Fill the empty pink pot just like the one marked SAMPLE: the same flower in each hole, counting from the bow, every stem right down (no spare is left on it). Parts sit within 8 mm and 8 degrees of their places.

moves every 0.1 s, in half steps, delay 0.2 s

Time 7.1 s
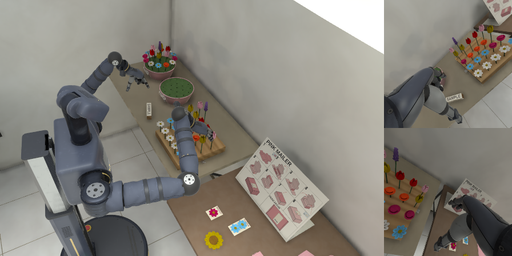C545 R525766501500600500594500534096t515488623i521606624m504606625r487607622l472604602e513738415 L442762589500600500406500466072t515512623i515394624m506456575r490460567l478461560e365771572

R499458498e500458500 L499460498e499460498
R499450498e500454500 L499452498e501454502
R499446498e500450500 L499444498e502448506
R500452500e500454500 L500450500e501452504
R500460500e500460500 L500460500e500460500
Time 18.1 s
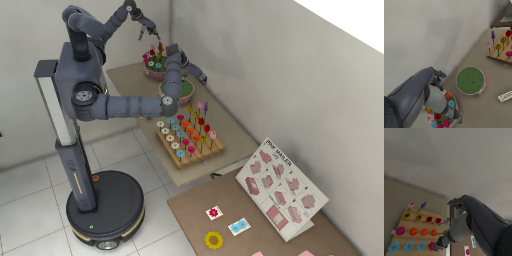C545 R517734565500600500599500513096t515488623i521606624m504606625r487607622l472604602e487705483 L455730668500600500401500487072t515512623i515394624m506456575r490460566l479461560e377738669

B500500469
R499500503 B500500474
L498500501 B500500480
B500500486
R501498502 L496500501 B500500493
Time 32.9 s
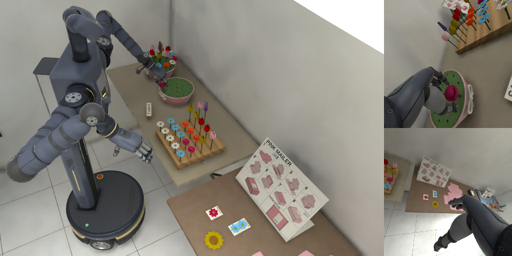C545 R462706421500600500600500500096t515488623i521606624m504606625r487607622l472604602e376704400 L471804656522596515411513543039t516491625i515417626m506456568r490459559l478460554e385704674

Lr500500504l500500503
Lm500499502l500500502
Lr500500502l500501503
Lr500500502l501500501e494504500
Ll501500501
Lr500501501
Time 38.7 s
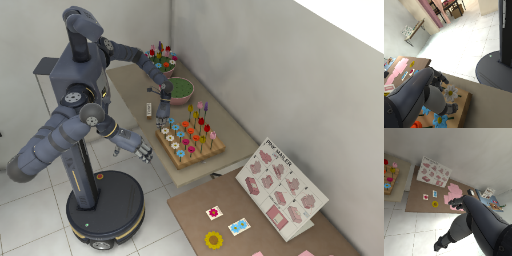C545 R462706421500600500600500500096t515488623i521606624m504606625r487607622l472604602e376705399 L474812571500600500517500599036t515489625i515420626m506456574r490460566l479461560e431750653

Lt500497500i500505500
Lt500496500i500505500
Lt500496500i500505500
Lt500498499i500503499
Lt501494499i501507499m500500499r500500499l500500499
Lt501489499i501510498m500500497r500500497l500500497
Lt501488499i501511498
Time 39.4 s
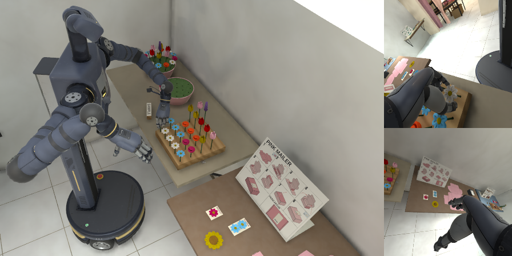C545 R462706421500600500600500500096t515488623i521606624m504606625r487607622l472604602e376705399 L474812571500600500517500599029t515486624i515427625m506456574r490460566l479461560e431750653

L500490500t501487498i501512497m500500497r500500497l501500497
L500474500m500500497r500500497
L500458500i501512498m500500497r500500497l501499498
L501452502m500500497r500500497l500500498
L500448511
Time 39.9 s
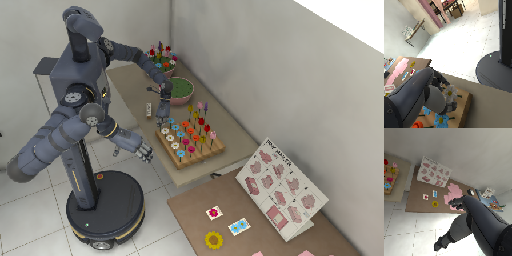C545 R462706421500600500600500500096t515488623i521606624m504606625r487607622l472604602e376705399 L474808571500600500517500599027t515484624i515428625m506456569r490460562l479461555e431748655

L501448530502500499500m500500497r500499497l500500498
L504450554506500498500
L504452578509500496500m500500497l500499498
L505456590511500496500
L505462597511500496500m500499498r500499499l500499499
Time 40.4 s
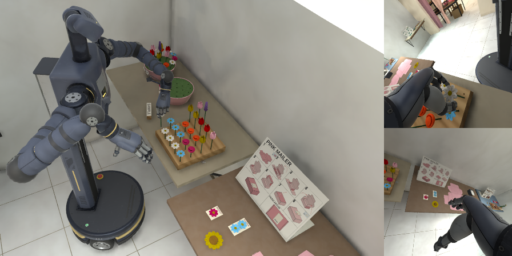C545 R462706420500600500600500500096t515488623i521606624m504606625r487607622l472604602e376705399 L474794580502600503517497598027t515484624i515428625m506456565r490459558l479460553e428739662

L506466599510500494500
L506470600510500494500
L505474601511500496500t500488498r499499499l500499499
L507476602511500496500
L507482602511500496500
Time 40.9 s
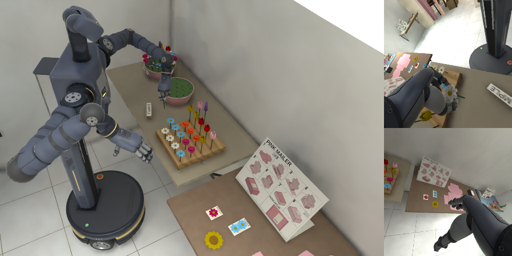C545 R462706421500600500600500500096t515488623i521606624m504606625r487607622l472604602e376705399 L476784608508599513516486598028t515484624i515428625m506455563r490458557l478459551e415723671

L508488604511500496500
L509498595511500496500
L509516580509500496500
L507530557
L506538532502500499500
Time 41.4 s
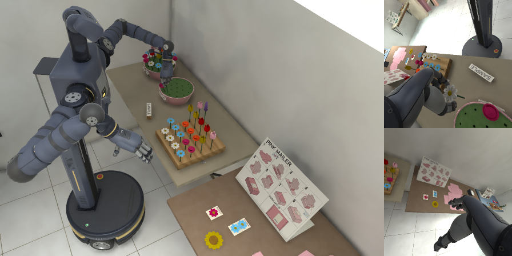C545 R462706421500600500600500500096t515488623i521606624m504606625r487607622l472604602e376705399 L478781636512597523516475596028t514484624i515428625m506455563r490458556l478458551e407714674

L505532513
hold
hold
L499500498
hold
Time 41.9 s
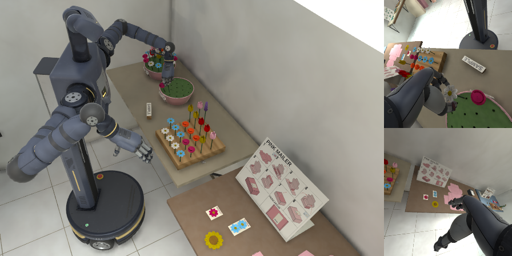C545 R462706421500600500600500500096t515488623i521606624m504606625r487607622l472604602e376705399 L479788642512596524516474595028t514484624i515428625m506455563r490458556l478458551e408716673

hold
hold
hold
hold
L503510501
L504520505499500503500
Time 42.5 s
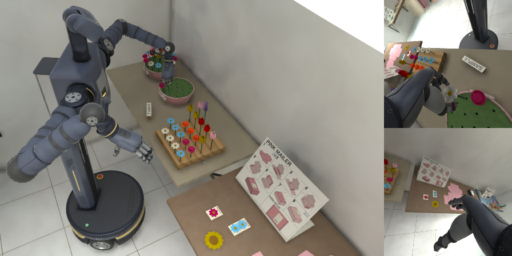C545 R462706421500600500600500500096t515488623i521606624m504606625r487607622l472604602e376705399 L479788642512596524515474595028t514484624i515428625m506455563r490458556l478458551e408716673

L504522505
L503518503
L501512504
L501510502
L501510502
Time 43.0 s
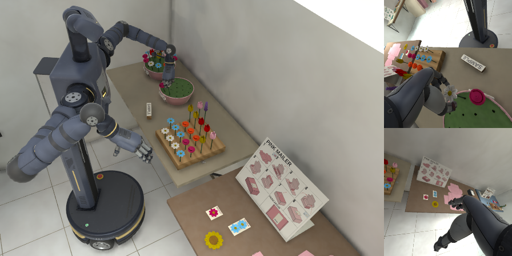C545 R462706421500600500600500500096t515488623i521606624m504606625r487607622l472604602e376705399 L480793644511596524516475595028t514484624i515428625m506455563r490458556l478458551e409719673

L501514504
L505522507
L505528507
L503528507
L503526507
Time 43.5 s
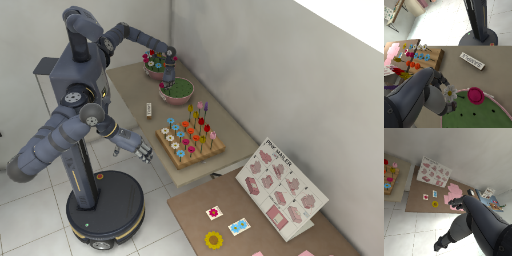C545 R462706421500600500600500500096t515488623i521606624m504606625r487607622l472604602e376705399 L481798645511597524516475595028t514484624i515428625m506455563r490458556l478458551e411721672

L503522507e506506498
L502518506e506504498
Le502502499
L500504500
hold
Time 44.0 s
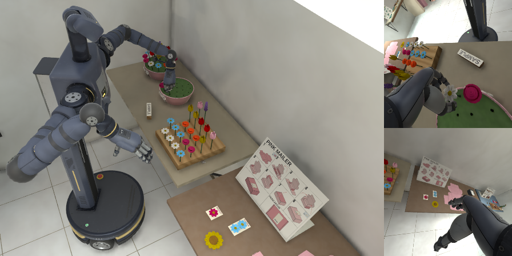C545 R462706421500600500600500500096t515488623i521606624m504606625r487607622l472604602e376705399 L482804646511597524516475595028t514484624i515428625m506455563r490458556l478458551e412723672

hold
L500500500t501494500i501506499
Lt500499500i500501500
Lt500501500i500498500
Lt500502500i500497500
Lt500504500i500496500
Lt500507500i500491500m500501503r500501502l500501501
Li500490500m500501507r501503503l501503503
Lt501503500m500502507r500501506l500501504
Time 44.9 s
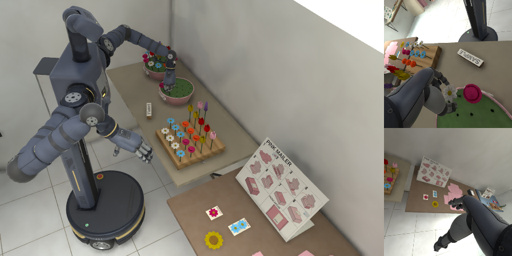C545 R462706421500600500600500500096t515488623i521606624m504606625r487607622l472604602e376705399 L482804646511596524516475595034t514488624i515423626m506455563r490458556l478458551e412723672

Lm500500506r500501504l500501503
Lm500500505r500500503l501501506
L500498500r500500502
L499496498r500500502
L499488496m500500501r500500502
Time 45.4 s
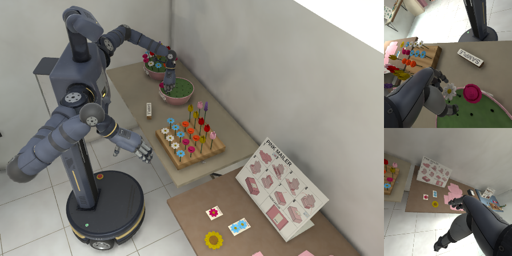C545 R462706421500600500600500500096t515488623i521606624m504606625r487607622l472604602e376705399 L482804646511596524516475595042t515492624i515415626m506457573r490460562l479461557e412723672

L496476495r500500502
L497466482498500501500r500500502
L499462458496500501500
L503466435494500502500
L508478415491500505500
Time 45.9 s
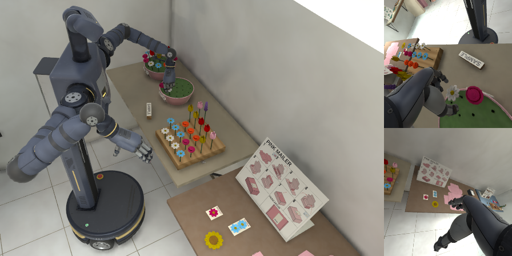C545 R462706421500600500600500500096t515488623i521606624m504606625r487607622l472604602e376705399 L481798643511597523516476596042t515492624i515415626m506457574r490460565l479461559e411721672

L511488406490500506500
L513494405489500504500e538530483
L513500405489500504500
L512504403490500506500
L512508403490500506500
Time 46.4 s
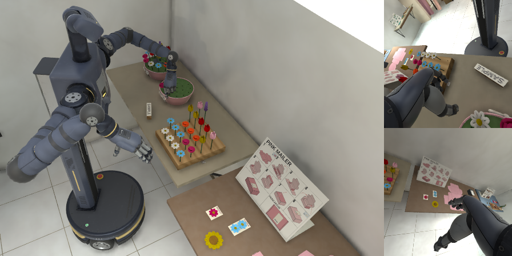C545 R462706421500600500600500500096t515488623i521606624m504606625r487607622l472604602e376705399 L484794618507599515517484597042t515492624i515415626m506457574r490460566l479461559e420729668

L513510405489500504500
L514516407489500504500
L514522407489500504500
L510530421491500504500
L508542443493500503500e525530469
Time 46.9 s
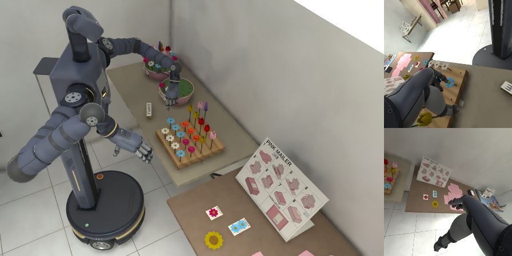C545 R462706421500600500600500500096t515488623i521606624m504606625r487607622l472604602e376705399 L487797591502600504517495598042t515492624i515415626m506457574r490460566l479461559e433742658

L504546466
L501540487
L499528498
L499514503
hold
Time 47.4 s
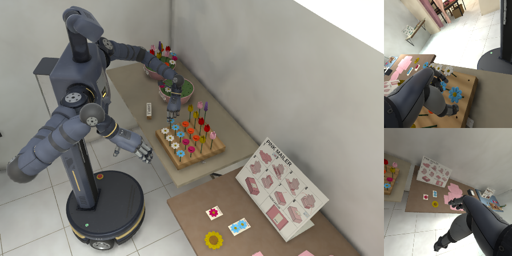C545 R462706421500600500600500500096t515488623i521606624m504606625r487607622l472604602e376705399 L489808580500600500518500598042t515492624i515415626m506457574r490460566l479461559e437748652

hold
L500498500
hold
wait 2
L499514498t500495500i500504500
L499526498
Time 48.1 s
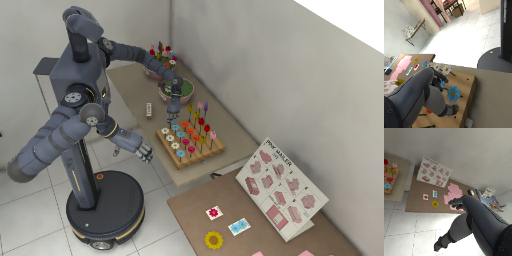C545 R462706421500600500600500500096t515488623i521606624m504606625r487607622l472604602e376705399 L489809580500600500518500598042t515492624i515415626m506457574r490460566l479461559e436748652

L499520498t500495500i500504500
Lt500496500i500505500
Lt500496500i500505500
Li500505500
Lt500496500i500505500
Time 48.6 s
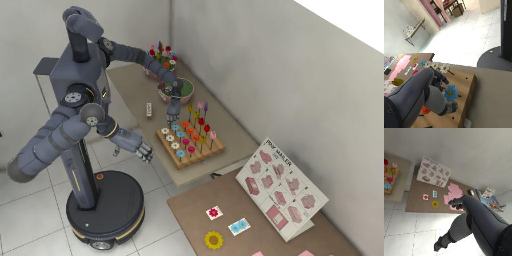C545 R462706421500600500600500500096t515488623i521606624m504606625r487607622l472604602e376705399 L489812580500600500518500598031t515485624i515422626m506457574r490460566l479461559e436749651

Lt500496500i500505500
Lt499500500i500501500
Lt500496500i500505499m500500499
Lt501491499i501510498m500500497r500500497l500500498
Lt501488498i501512498l501500497
L500496500i501510498m500500497r500500497
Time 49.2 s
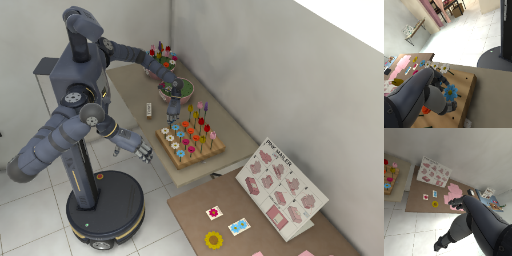C545 R462706421500600500600500500096t515488623i521606624m504606625r487607622l472604602e376705399 L489812580500600500518500598028t515484624i515426625m506457573r490460566l479461559e436749651

L500480500t501487498i501512498m500500497r500500497l501499497
L500464500t501488498m500500497r500500497
L500454500m500500497r500500497l500500498
L500448504m500500497r500500497l500500498
L502444521503500501500
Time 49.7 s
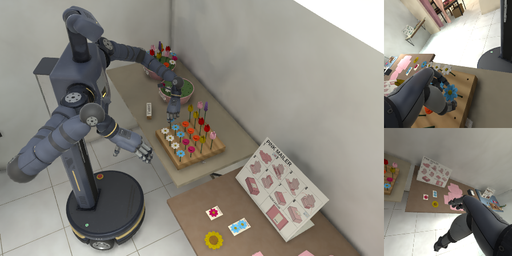C545 R462706421500600500600500500096t515488623i521606624m504606625r487607622l472604602e376705399 L489807580500600500518500598026t515483624i515426625m506457568r490460560l479460555e437747653

L505444541507500502500m500500497r500499498l500499498
L511446567511500500500
L513450583513500499500
L512456594513500501500m500499498r499499499l500499499
L513460596513500501500e488458524
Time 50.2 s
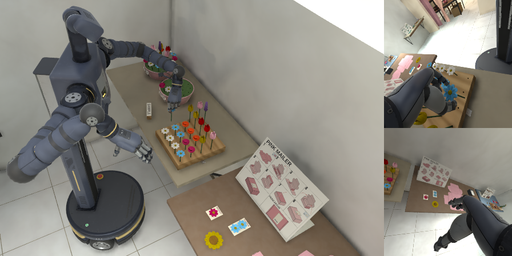C545 R462706420500600500600500500096t515488623i521606624m504606625r487607622l472604602e376705399 L490792591500600506518494598026t515482624i515426625m506457564r490460557l479460552e434738659

L514466598515500501500e489458521
L515470599516500502500m500499500r500498499l500499499
L515476601516500502500
L513486600515500501500
L510506588513500499500
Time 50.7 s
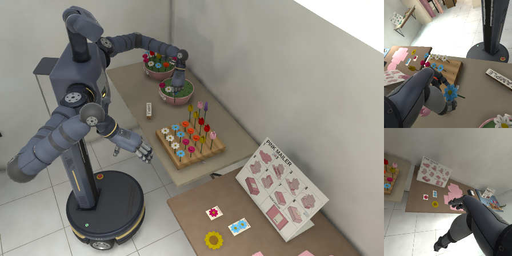C545 R462706421500600500600500500096t515488623i521606624m504606625r487607622l472604602e376705399 L494782619499598520517481597027t515482624i515426625m506455563r490458556l478458551e431728664

L507524568508500499500
L503536542504500500500
L502536521
L500522506
L500506500
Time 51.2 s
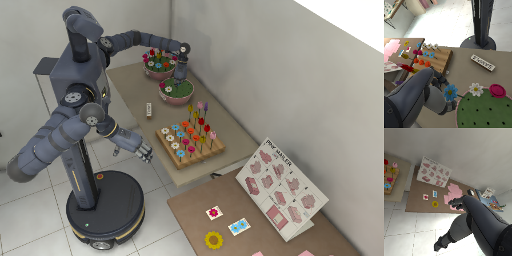C545 R462706421500600500600500500096t515488623i521606624m504606625r487607622l472604602e376705399 L496786638499596527518474595027t515482624i515426625m506455563r490457556l478458551e429728665

hold
hold
hold
hold
hold
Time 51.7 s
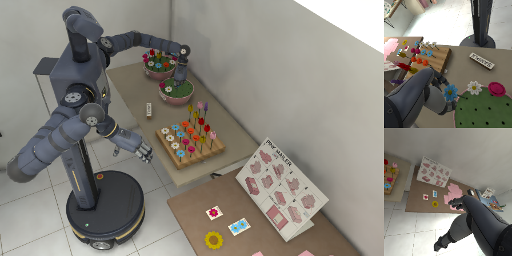C545 R462706421500600500600500500096t515488623i521606624m504606625r487607622l472604602e376705399 L496788638499596527518473595027t515482624i515426625m506455563r490457556l478458551e429728665

L501510502
L500522504498500501500
L498522505
L500516504
L501512504
L501510502t500488498i502512498
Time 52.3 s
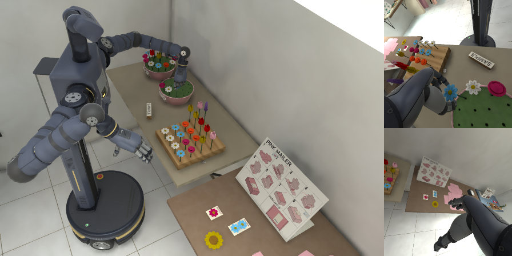C545 R462706421500600500600500500096t515488623i521606624m504606625r487607622l472604602e376705399 L496792639499596527518474595027t515482624i515426625m506455563r490457556l478458551e429730665

L499512503
L500514504
L501520508
L499528509
L499530509
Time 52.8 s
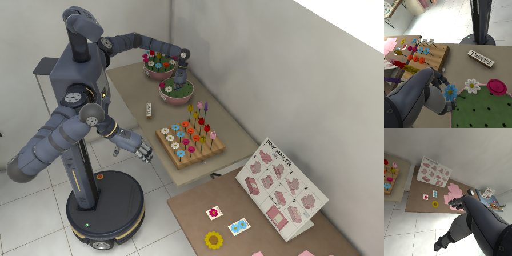C545 R462706421500600500600500500096t515488623i521606624m504606625r487607622l472604602e376705399 L496796641499596527518474595027t514482624i515426625m506455563r490457556l478458551e429731664

L499526509
L498522507
L500518504
L501510502
hold
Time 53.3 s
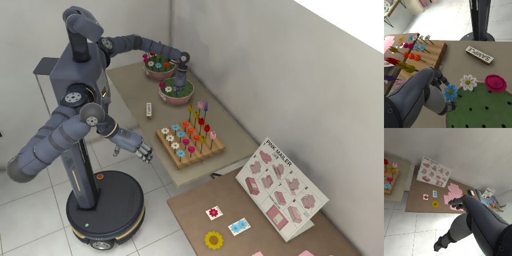C545 R462706421500600500600500500096t515488623i521606624m504606625r487607622l472604602e376705399 L496803643499596527518474595027t514482624i515426625m506455563r490457556l478458551e429733663

hold
Lt501491499i501509499
Lt500497500i500503500
Lt500501500i500499500
Lt500502500i500498500
Lt500503500i500497500
Lt500504500i500496500
Lt500505500i500494500m500501505r500502504l500502504
Lt501504500i500495500m500502507r500501504l500501503
Lm500502508r500502507l501502506
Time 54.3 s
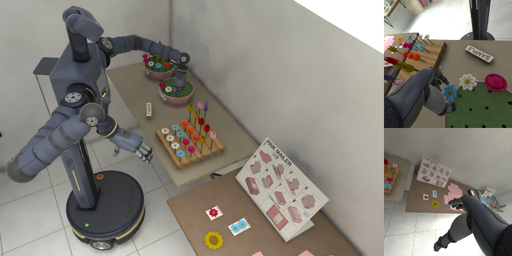C545 R462706421500600500600500500096t515488623i521606624m504606625r487607622l472604602e376705399 L496804643499596527518474595034t514487624i515421626m506455563r490457556l478458551e429734663

Lm500500506l500500503
Lr500500503l500500503
L500498500m500499502r500500502l500500502
L499492498r500500502
L500480494m500500501
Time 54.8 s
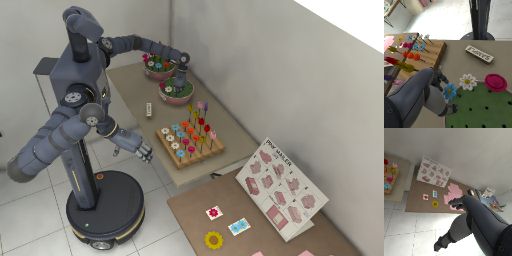C545 R462706421500600500600500500096t515488623i521606624m504606625r487607622l472604602e376705399 L496804643499596527518474595038t515490624i515417626m506456573r490459564l478460557e429734663

L500470489r500500501l501500501
L504454477498500501500r500500501
L506442461496500500500l500501501
L511442440493500498500l500501501e515484499
L516452423492500501500
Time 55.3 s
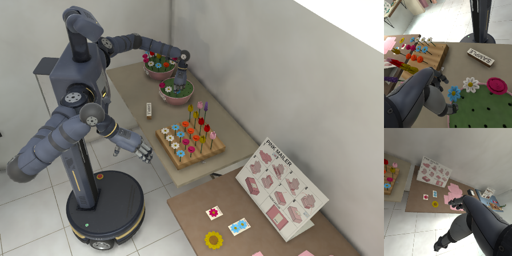C545 R462706421500600500600500500096t515488623i521606624m504606625r487607622l472604602e376705399 L496795639499597526518475595039t515490624i515417626m506456574r490460566l479460559e429731664

L519464411490500502500
L520476407489500500500
L522486406489500500500
L524494405489500500500
L524502405489500500500
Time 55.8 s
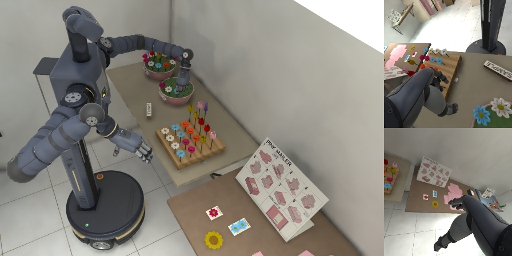C545 R462706421500600500600500500096t515488623i521606624m504606625r487607622l472604602e376705399 L501784615499598517518483597039t515490624i515417626m506456574r490460566l479461560e438733659

L522510406489500498500
L522520406489500498500
L521530410489500500500
L520544417489500500500e530528454
L518556429489500500500
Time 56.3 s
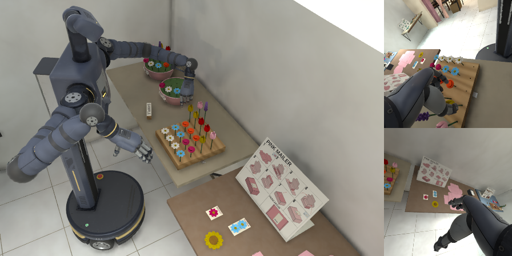C545 R462706421500600500600500500096t515488623i521606624m504606625r487607622l472604602e376705399 L508787589500600507518493598039t515490624i515417626m506456574r490460566l479461560e449741646

L512564453493500498500
L505566474495500498500
L501554491
L500540500
L498522501
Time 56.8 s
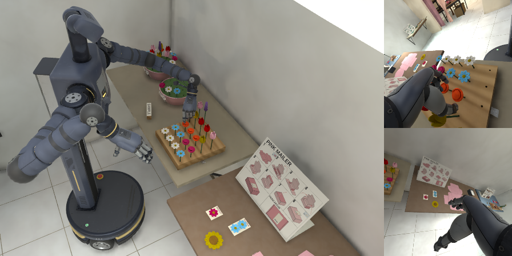C545 R462706420500600500600500500096t515488623i521606624m504606625r487607622l472604602e377705399 L511804574499600500518500598039t515490624i515417626m506456574r490460566l479461560e452749637

L500506500
hold
hold
hold
L499516503t500495500i500505500
L499530503
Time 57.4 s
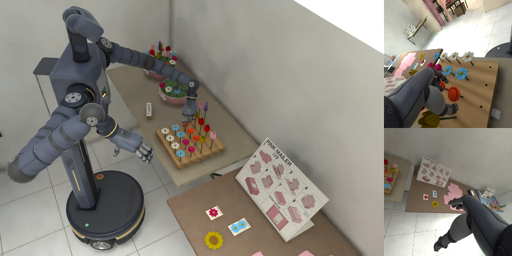C545 R462706420500600500600500500096t515488623i521606624m504606625r487607622l472604602e377705399 L511808574500600500518500598039t515490624i515417626m506456574r490460566l479461560e452750637

L498524501t500495500i500505500
L501508502t500496500i500505500
Lt500496500i500505500
Lt500496500i500506500
Lt500496500i500506500
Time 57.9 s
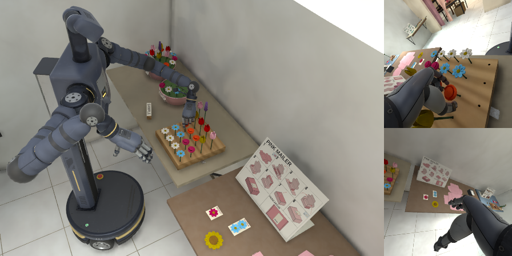C545 R462706421500600500600500500096t515488623i521606624m504606625r487607622l472604602e377705399 L511812575500600500518500598029t515484624i515424626m506456574r490460566l479461560e452752635

Lt500496500i500506500
Lt500498500i500503499
Lt500493499i501507498m500500498r500500498l500500498
Lt500488498i501511497m500500497r500500497l501500497
Lm500500497r500500497
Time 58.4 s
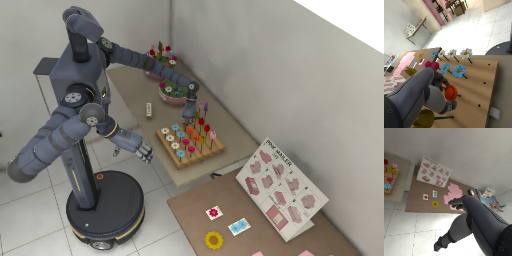C545 R462706421500600500600500500096t515488623i521606624m504606625r487607622l472604602e377705399 L511812575500600500518500598024t515481625i515429625m506456574r490460566l478461559e452752635

L499496498t501488498i501512498m500500497r500500497l501499497
L499482498m500500497r500500497
L500464500t501490498i501510498m500500497r500500497l501500498
L501454502t501493499i501506499m500500497r500500497l500500498
L497450503t500495499i501505499m500500497r500499498
